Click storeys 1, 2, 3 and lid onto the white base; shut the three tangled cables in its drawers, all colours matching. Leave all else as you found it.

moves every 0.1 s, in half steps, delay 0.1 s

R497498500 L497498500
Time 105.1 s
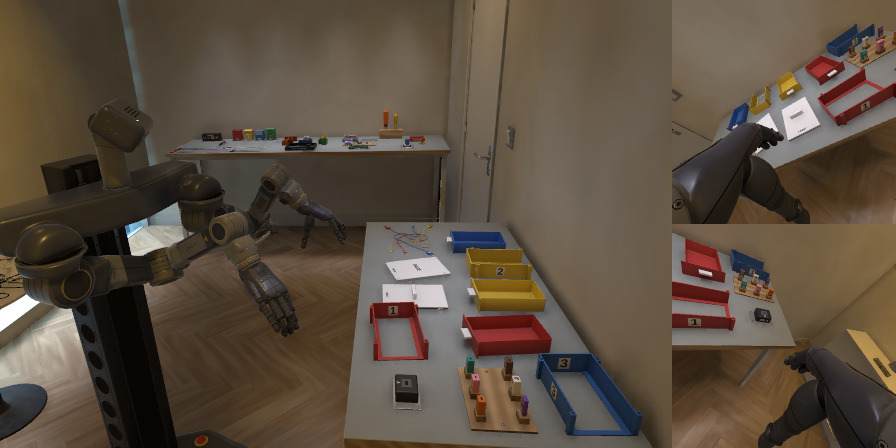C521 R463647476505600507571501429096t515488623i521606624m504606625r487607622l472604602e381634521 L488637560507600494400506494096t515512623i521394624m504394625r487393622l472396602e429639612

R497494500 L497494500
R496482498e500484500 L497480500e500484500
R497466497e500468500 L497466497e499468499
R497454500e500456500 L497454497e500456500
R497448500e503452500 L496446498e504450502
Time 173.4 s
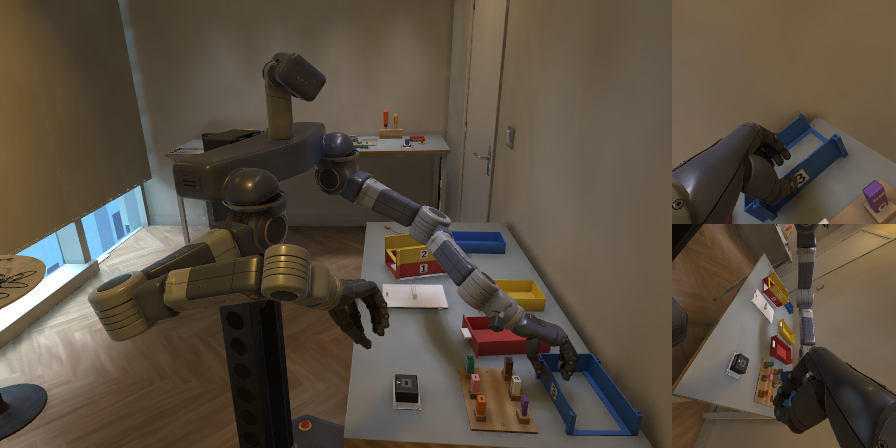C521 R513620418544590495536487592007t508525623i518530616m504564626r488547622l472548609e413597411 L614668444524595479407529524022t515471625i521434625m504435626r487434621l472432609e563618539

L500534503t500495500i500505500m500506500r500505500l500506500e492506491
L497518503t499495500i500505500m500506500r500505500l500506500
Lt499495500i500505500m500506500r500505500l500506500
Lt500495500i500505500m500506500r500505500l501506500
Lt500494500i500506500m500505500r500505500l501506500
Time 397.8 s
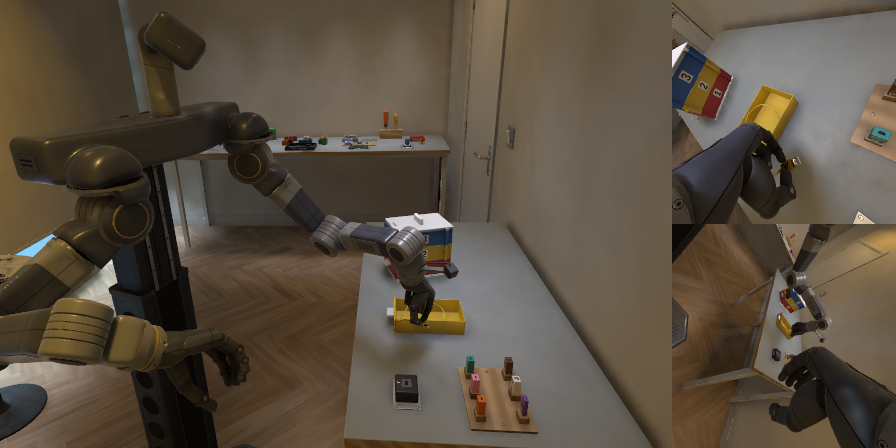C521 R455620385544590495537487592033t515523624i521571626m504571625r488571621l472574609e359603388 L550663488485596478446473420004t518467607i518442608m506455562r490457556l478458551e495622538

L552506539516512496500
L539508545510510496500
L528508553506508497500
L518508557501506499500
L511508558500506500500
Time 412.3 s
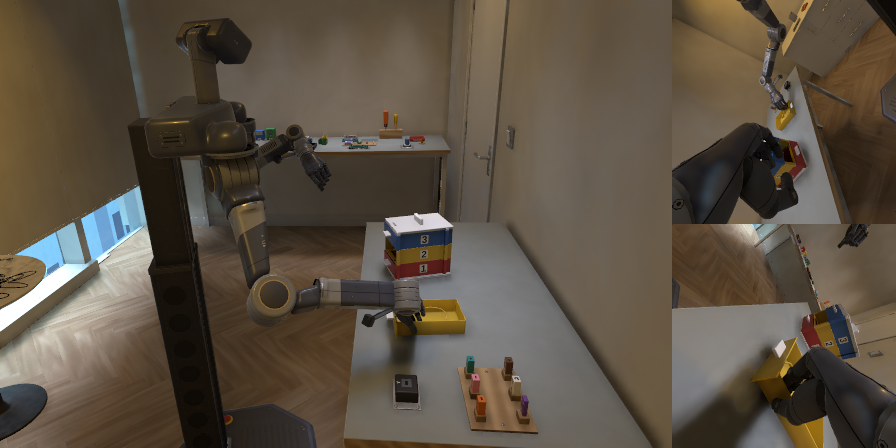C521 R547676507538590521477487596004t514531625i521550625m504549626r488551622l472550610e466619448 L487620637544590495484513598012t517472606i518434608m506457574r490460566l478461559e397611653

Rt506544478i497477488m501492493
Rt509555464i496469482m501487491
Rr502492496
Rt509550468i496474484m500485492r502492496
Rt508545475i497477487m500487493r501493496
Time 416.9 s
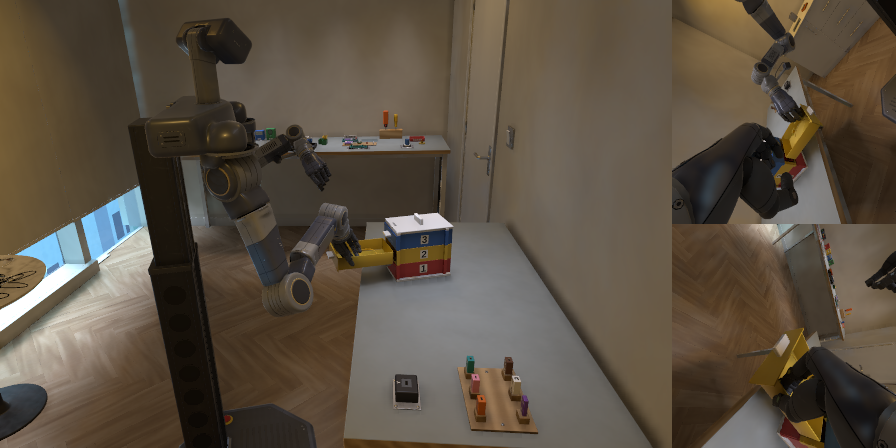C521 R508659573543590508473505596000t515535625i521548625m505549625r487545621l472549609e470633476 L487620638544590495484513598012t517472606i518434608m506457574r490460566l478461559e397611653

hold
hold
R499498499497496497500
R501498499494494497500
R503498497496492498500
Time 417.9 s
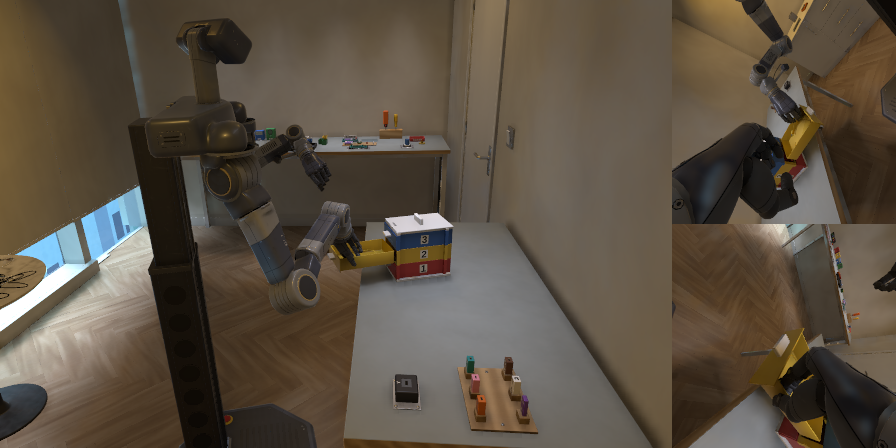C521 R510659573544589506468510594000t515535625i521548625m505548625r487545621l472549609e474631476 L487620638544590495484513598012t517472606i518434608m506457574r490460566l478461559e397611653

hold
hold
hold
hold
R496498498
hold
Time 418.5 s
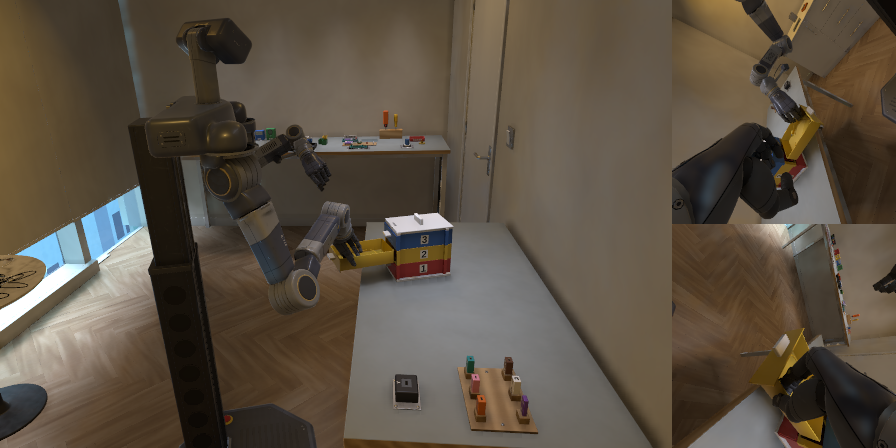C521 R509659573545589506467510594000t515535625i521548625m505548625r487545621l472549609e474631476 L486620638544590495484513598012t517472606i518434608m506457574r490460566l478461559e397611653

hold
hold
R501498499
R506498500501500501500
R508498500
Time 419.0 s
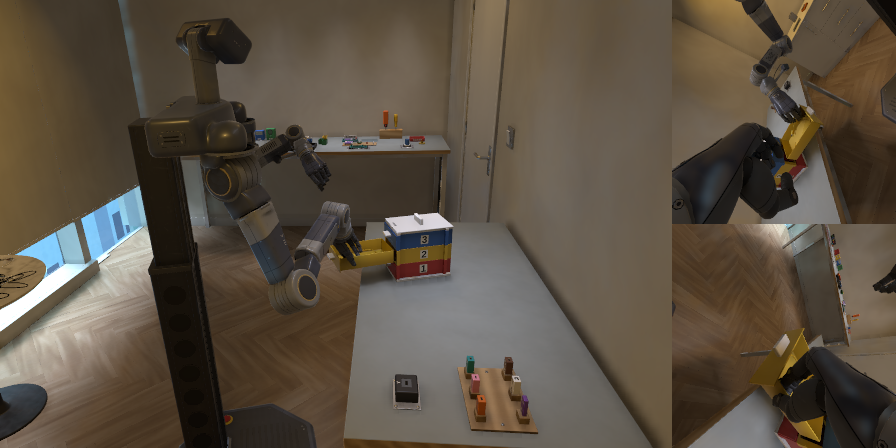C521 R510659573544589507467509594000t515535625i521548625m505548625r487545621l472549609e474631476 L486620638544590495484513598012t517472606i518434608m506457574r490460566l478461559e397611653

R508498500
R507498499
R503498497
R502498496
R500498494
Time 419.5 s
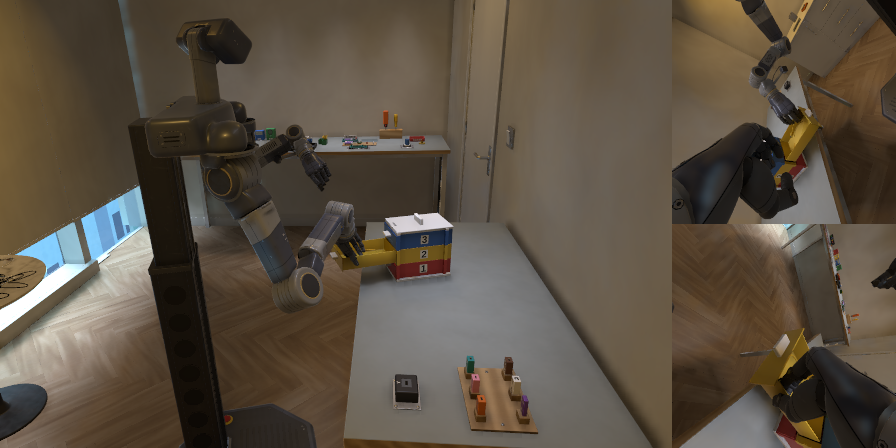C521 R512659573544590507467509594000t515535625i521548625m505548625r487545621l472549609e476630476 L487620638544590495484513598012t517472606i518434608m506457574r490460566l478461559e397611653

R499498493500502500500
R497498497500504500500
R499498501500504500500
R498498504500506500500
R501498507501508499500
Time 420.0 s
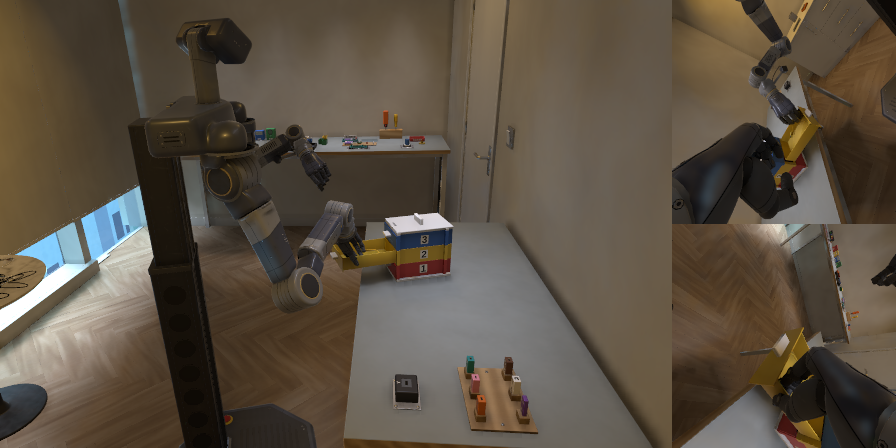C521 R512659573544590505470509595000t515535624i521548625m505547625r487545621l472549609e476630477 L486620638544590495484513598012t517472606i518434608m506457574r490460566l478461559e397611653

R504498510501506499500
R508500509500506500500
R511500509500506500500
R510498505
hold
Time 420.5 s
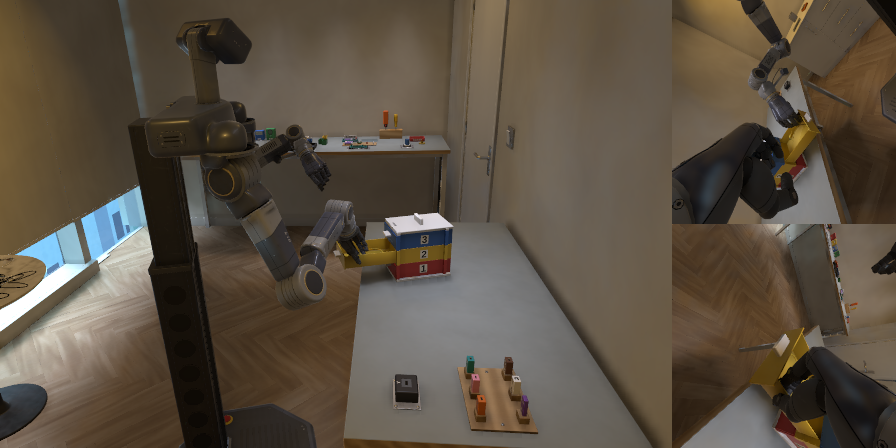C521 R514659576544590503475509596000t515535624i521548625m505547625r487545621l472549609e478630480 L486620638544590495484513598012t517472606i518434608m506457574r490460566l478461559e397611653

R499498499
R499498499
hold
hold
R508498500501500499500
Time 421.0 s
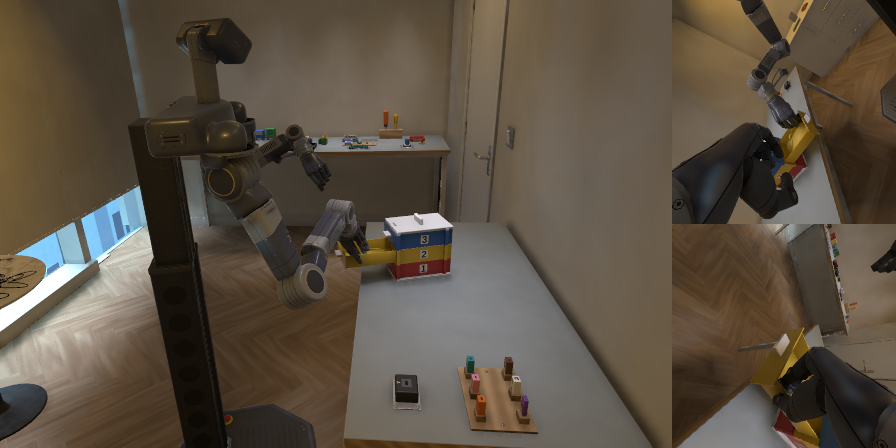C521 R515659576544590503475509596000t515536624i521548625m505547625r487545621l472549609e479630480 L486620638544590495485513598012t517472606i518434608m506457574r490460566l478461559e397611653

R520498504
R532498505
R539498507
R542498507
R541498506
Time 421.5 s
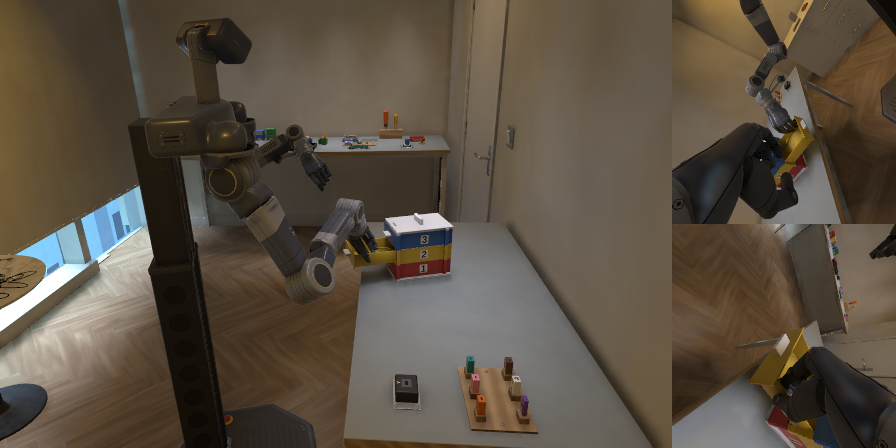C521 R523659578545589503475509596000t515536624i521548625m505547625r487545621l472549609e483627481 L487620638544590495484513598012t517472606i518434608m506457574r490460566l478461559e397611653

R534496504
R524498502
R511498500
R501498499501500499500
hold
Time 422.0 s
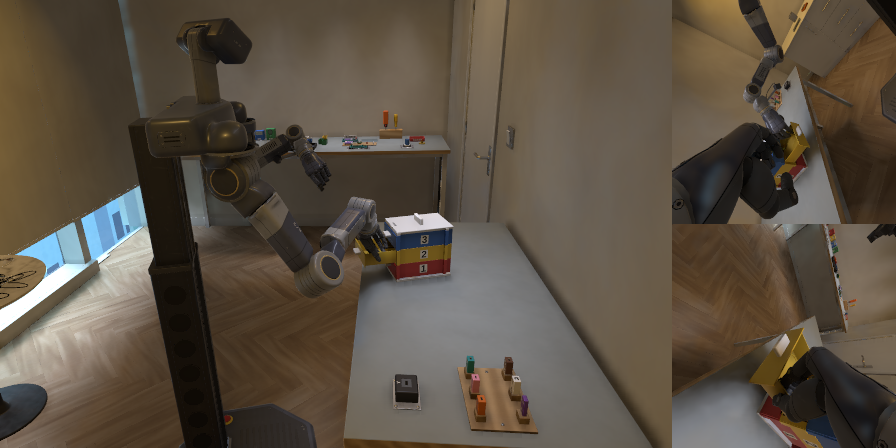C521 R530659580545589503475509596000t515536624i521548625m505547625r487545621l472549609e488624483 L486620638544590495484513598012t517472606i518434608m506457574r490460566l478461559e397611653

hold
Rt508552465m501487491
Rt506542477i497481490m500495495r500502499l499505500
Rt501515494i500502499m499510499r499513502l498513501
Rt499492500i500518501m499519501r499522502l499519500
Rt499487501i500519501m500517502r500516501l500516500
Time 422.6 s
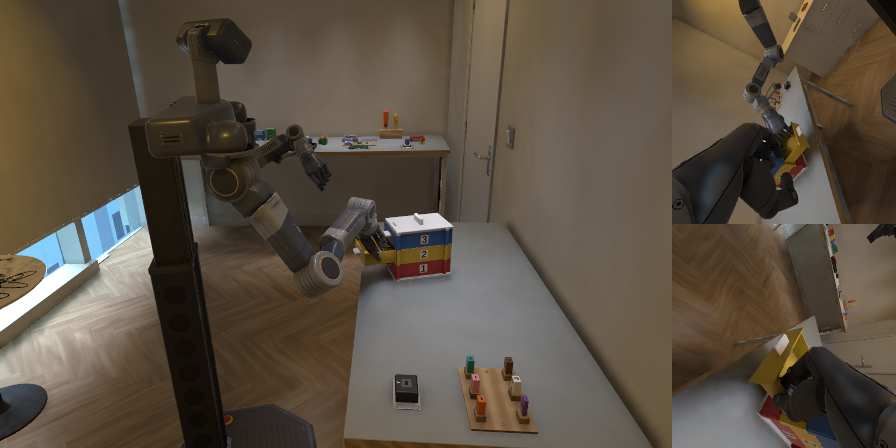C521 R530659579545589503476509597000t516537624i522550625m504550624r487548620l471554610e488624483 L486620637544590495485513598012t517472606i518434608m506457574r490460566l478461559e397611653

Rt498484500i499519499m500514501r501510499l501508499
Rt500492500i499508499m501506500r501506499l501505499
Rt500499500i500501500m500502500
Rl501502500
Ri500498500
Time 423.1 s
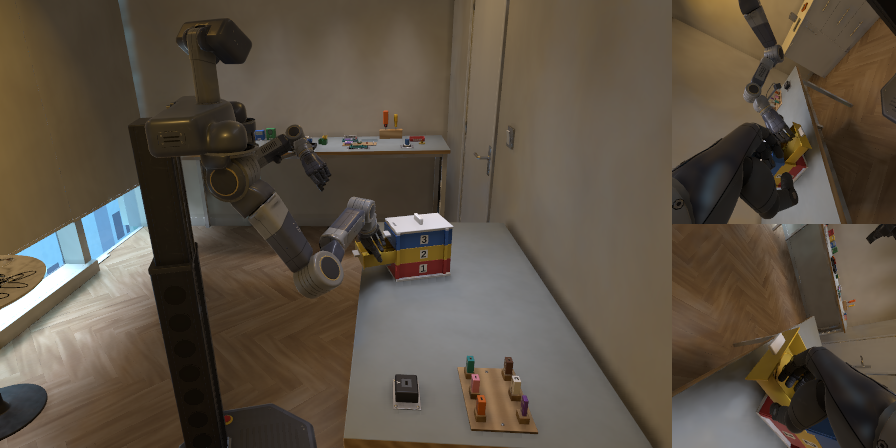C521 R530659580545589503475509597031t515524624i521570625m504569625r487567621l472570609e488624483 L486620638544590495484513598012t517472606i518434608m506457574r490460566l478461559e397611653

hold
hold
R499496499
R494480497
R489460494
R479456489503496500500
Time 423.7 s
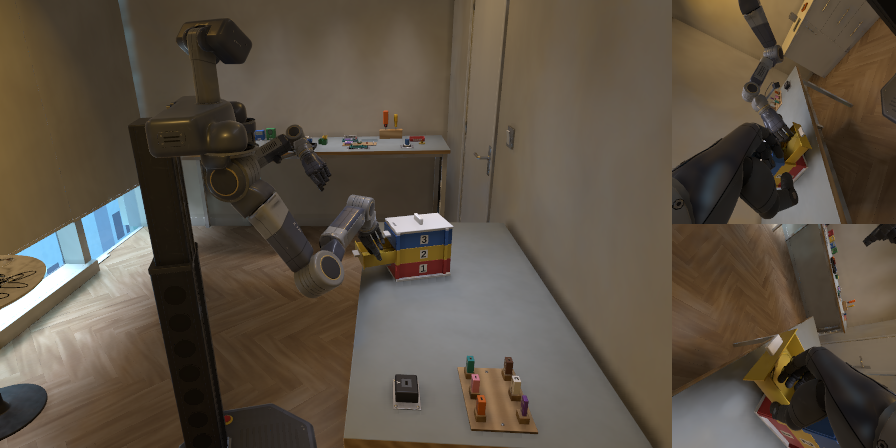C521 R529656580545589503475509597028t515525625i521568625m504568625r488569621l473571609e488624483 L487620638544590495484513598012t517472606i518434608m506457574r490460566l478461559e397611653

R467464482507490502500
R449480468513482502500e463518458
R435494459517474501500
R434502458520472501500
R441510462518472502500
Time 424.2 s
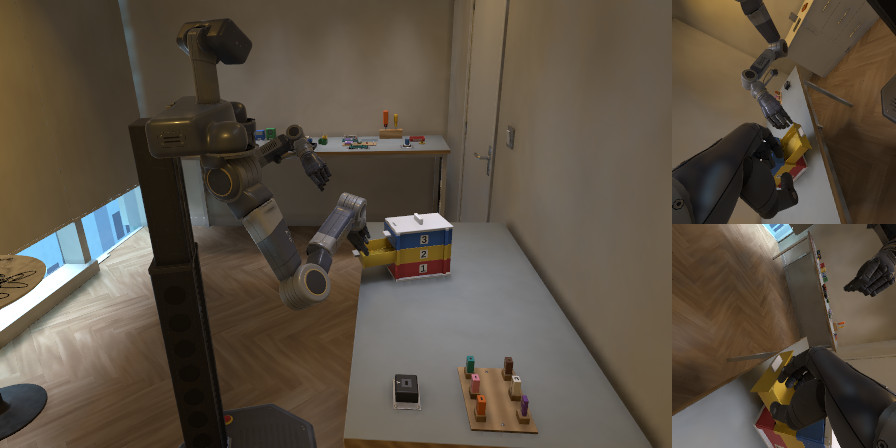C521 R517650573543588520460498592028t515525625i521568625m504568625r488569621l473571609e480627475 L486620637544590495485513598012t517472606i518434608m506457574r490460566l478461559e397611653

R457526474513480502500
R475542485507488502500
R490554493
R500560497
R503552500
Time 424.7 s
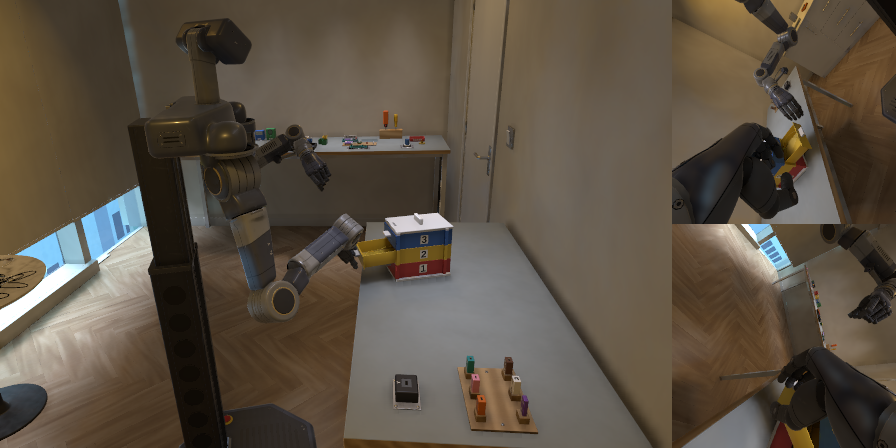C521 R509660569538586533448490585028t515525625i521568625m504568625r488569621l473571609e463633470 L486620638544590495484513598012t517472606i518434608m506457574r490460566l478461559e397611653

R501538499
R500520497
R500506497
hold
hold
hold
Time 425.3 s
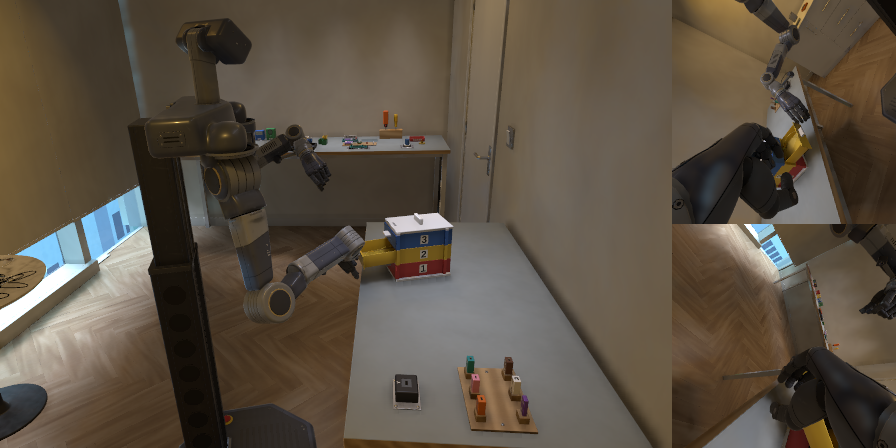C521 R510667569538586533449490585028t515525625i521568625m504568625r488569621l473571609e460635471 L486620638544590495484513598012t517472606i518434608m506457574r490460566l478461559e397611653

R506498503
R512498508501502499500
R518496505
R523492501
R523490501
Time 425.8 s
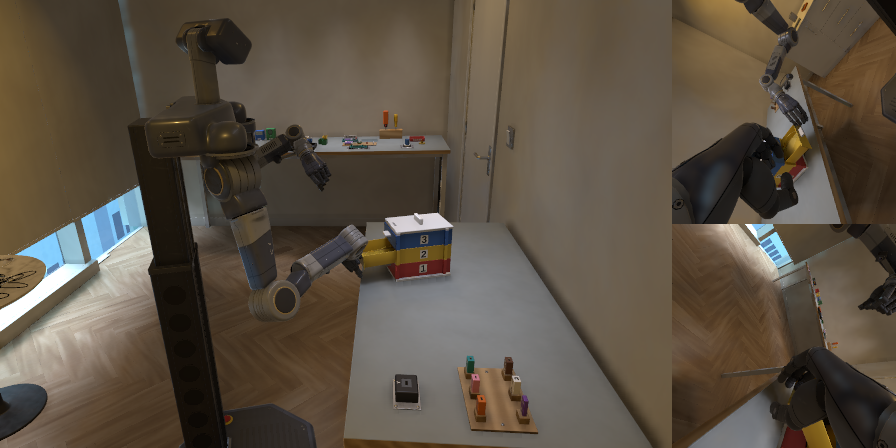C521 R513667570539586533449490586028t515525625i521568625m504568625r488569621l473571609e463634472 L486620638544590495484513598012t517472606i518434608m506457574r490460566l478461559e397611653

R523492501500500500500
R525492501
R530494502
R537498504
R542498504
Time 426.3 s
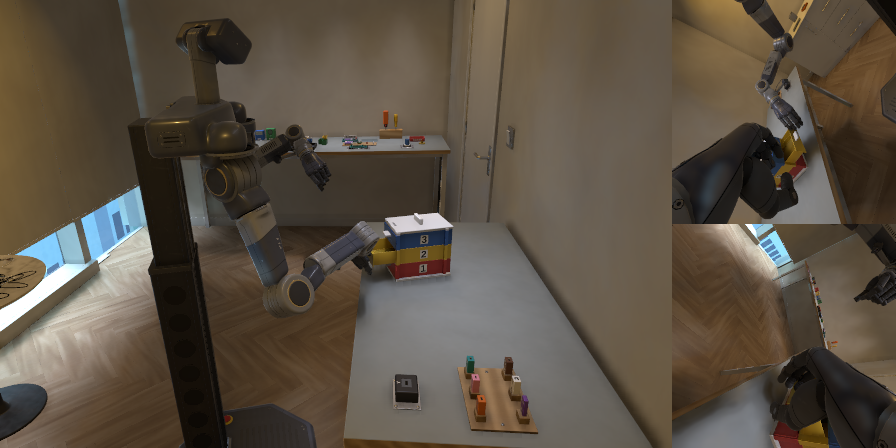C521 R520665571539586533449490586028t515525625i521568625m504568625r488569621l473571609e471631472 L486620637544590495484513598012t517472606i518434608m506457574r490460566l478461559e397611653

R544498506
R542498507
R542498507
R539498507
R528498504
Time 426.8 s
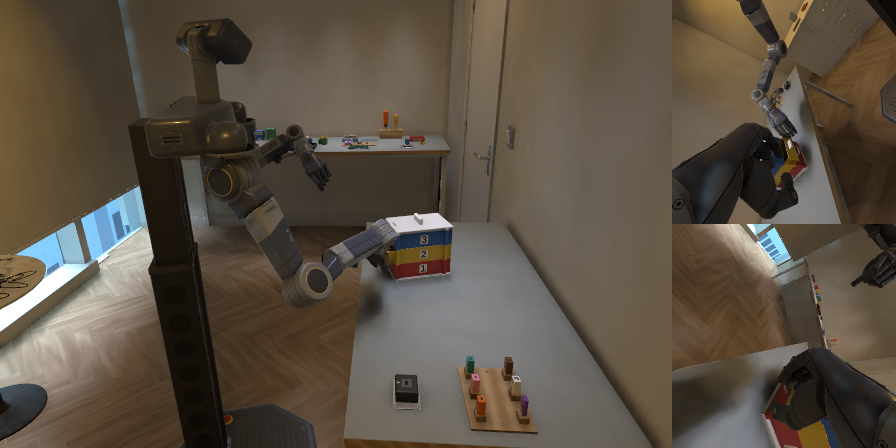C521 R532665573538586533449490586028t515525625i521568625m504568625r488569621l473571609e482626475 L487620638544590495484513598012t517472606i518434608m506457574r490460566l478461559e397611653

R520498501
R514498501e517488503
R511498500
R507500499
hold
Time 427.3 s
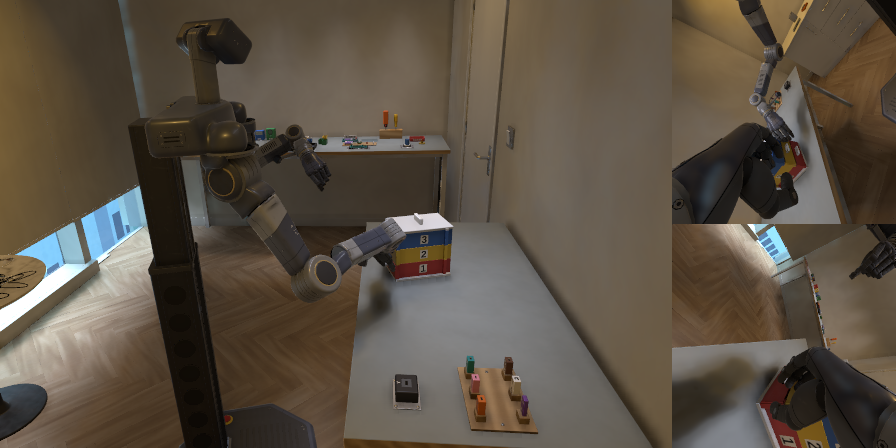C521 R538665575539586533449490586028t515525625i521568625m504568625r488569621l473571609e487623477 L486620638544590495485513598012t517472606i518434608m506457574r490460566l478461559e397611653

hold
R504500499t500496500i500504500m500504500r500504500l498504500 Lt499504500i499496500
R506500500t500488500i500513500m500512500r500512500l498509500 Lt498512501i499487500
Rt500480500i500520500m500520500r500520500l496520499 Lt497517510i498480513
R499498499t500482500i500518500m500518500r500518500l497521498 Lt498518516i498481518
R480494494r500511500l498516497 Lt502514515i499488514
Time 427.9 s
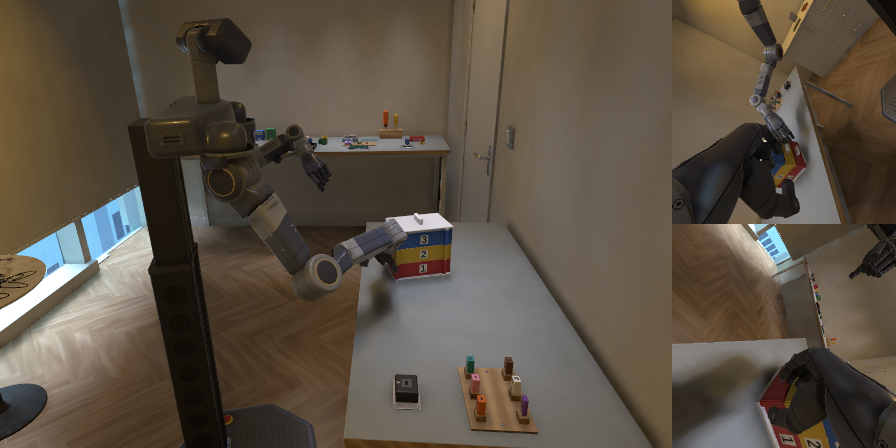C521 R540665575539586533449490585050t515515625i521580625m504580626r487580621l473581609e488623478 L486620637544590495484513598028t516482609i516422611m506456574r490460566l478461559e397611653

R458490490r500506500l501503499 Lt501507508i500496505
R447484481 Lt501502503
R446478468500502500500 Lt500502501
R457472445500504503500e450514461
R470464424500506503500l499502499e449508457 Lt499501500
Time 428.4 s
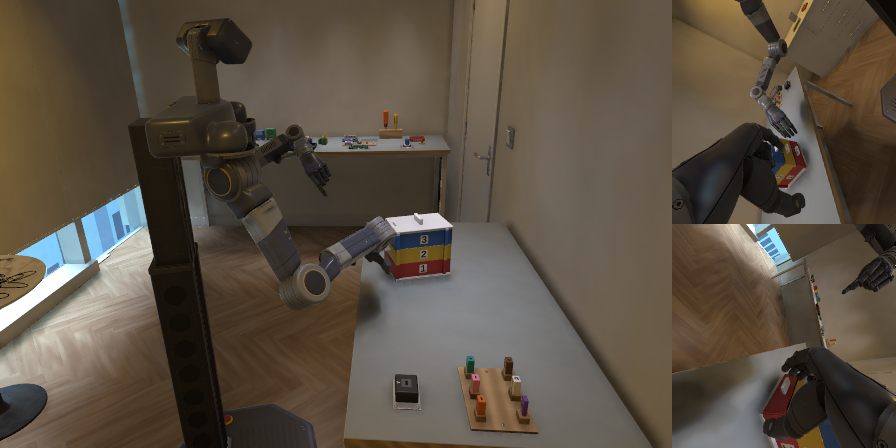C521 R530661571539586533450490586072t515503625i521590625m504591625r488591622l473591609e479627473 L486620638544590495485513598048t516496624i515410625m506456574r490460566l478461559e397611653

R482458410500508503500e446506457
R485454405498510504500 Lt499500500
R487454403498510504500
R487454403498508504500
R487454403498508504500
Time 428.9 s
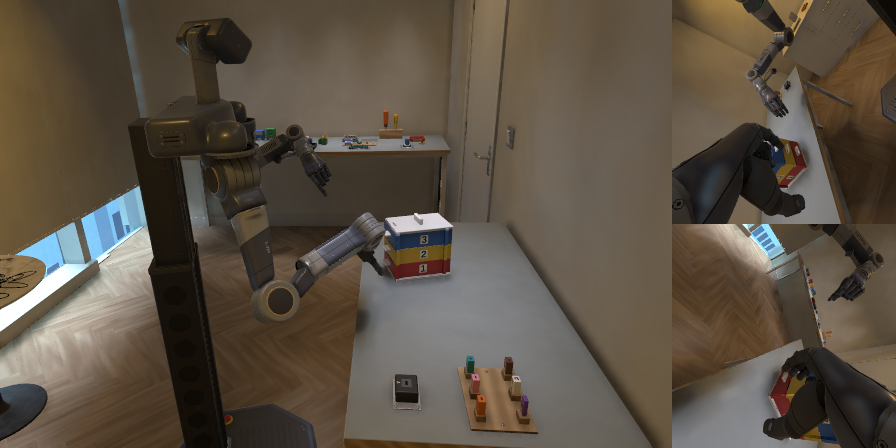C521 R524650547540587530457489590073t515503625i521590625m504591625r488591622l473589609e463629462 L487620637544590495485513598049t515497624i515410625m506456574r490460566l478461559e397611653

R487454403498508504500e462490465
R487454403500510503500e466486463
R485454402500510503500e467484465
R485454402498508504500e471482466
R488454402498508504500e476478468
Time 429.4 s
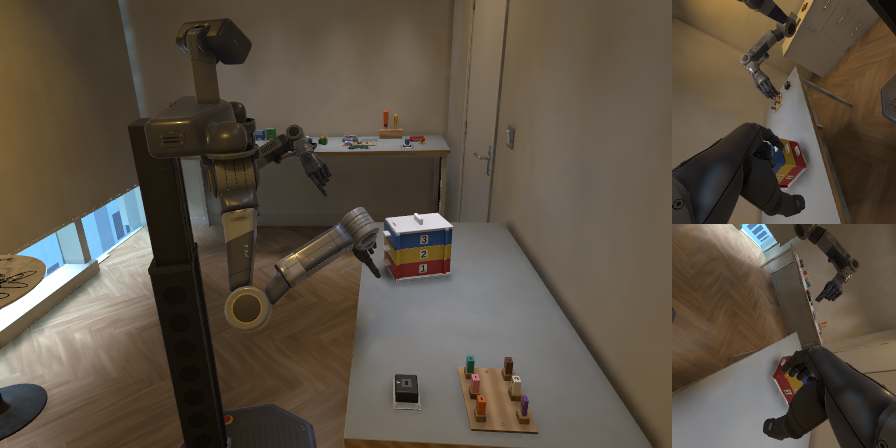C521 R520637521540588526466488593073t515503625i521590625m504591625r488591622l473589609e452627453 L486620637544590495484513598049t515497624i515410625m506456574r490460566l478461559e397611653

R488454402498508504500e477474467
R487454403500510503500e479474468
R486456409500510503500e481474468
R489460418500508503500e487472468
R491470437500506503500
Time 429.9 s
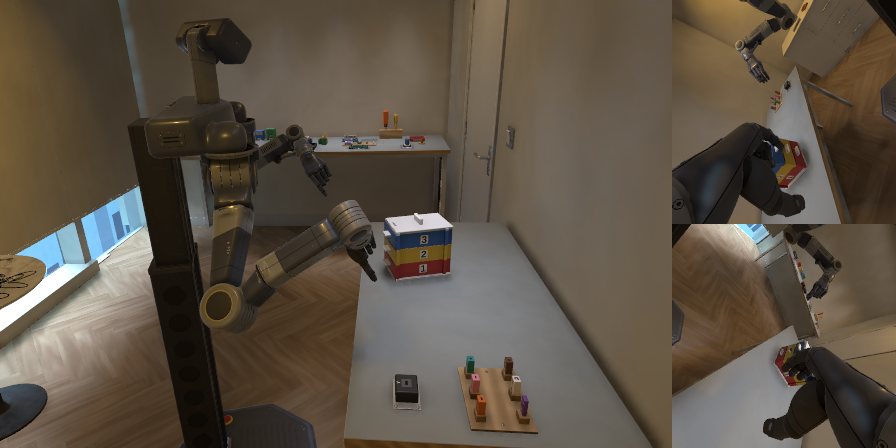C521 R517625494540589522474487596073t515503625i521590625m504591625r488591622l473589609e444621444 L486620637544590495484513598049t515497624i515410625m506456574r490460566l478461559e397611653

R493480460
R498490480
hold
R497500500
hold
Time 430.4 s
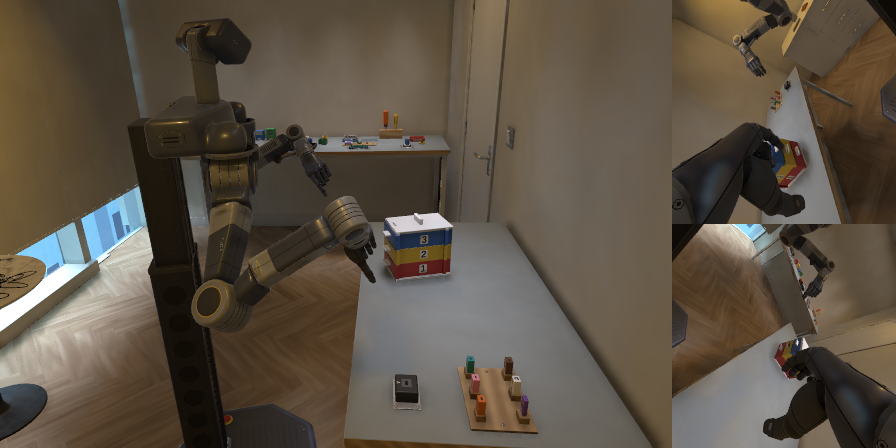C521 R516620484539590521477487596073t515503625i521590625m504591625r488591622l473589609e443617441 L487620637544590495484513598049t515497624i515410625m506456574r490460566l478461559e398611653

hold
hold
hold
hold
hold
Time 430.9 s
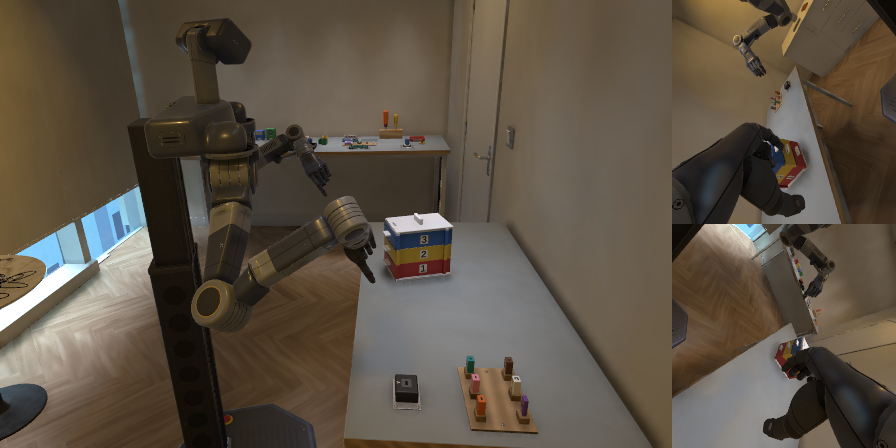C521 R516620484539590521477487596073t515503625i521590625m504591625r488591622l473589609e443618441 L487620637544590495485513598049t515497624i515410625m506456574r490460566l478461559e398611653

hold
hold
hold
hold
hold
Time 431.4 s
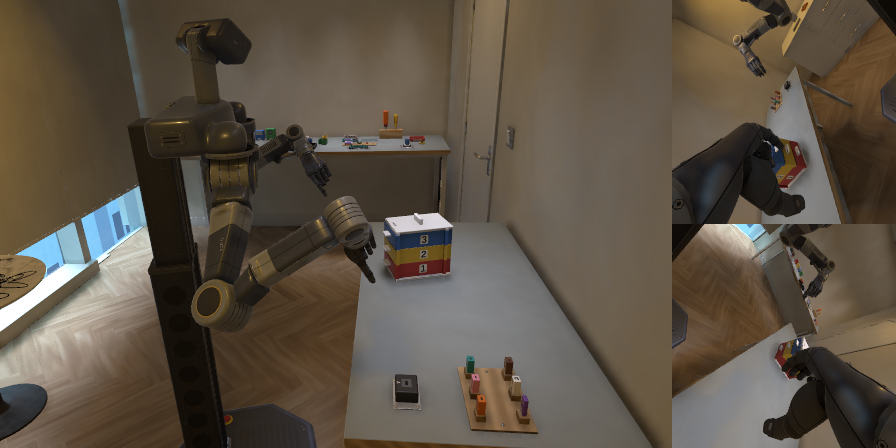C521 R516620484539590521477487596073t515503625i521590625m504591625r488591622l473589609e443618441 L487620637544590495484513598049t515497624i515410625m506456574r490460566l478461559e398611653

done
